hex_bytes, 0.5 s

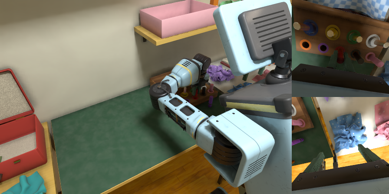R 549 594 879, 0 100 1, 90 0 43, 107. L 245 683 867, -3 100 8, 90 -1 44, 19. Base. Camera 762, -4 63 78, 100 7 0

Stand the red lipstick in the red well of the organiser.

8008008008008008000607F27FD8A0800800800E30800800800
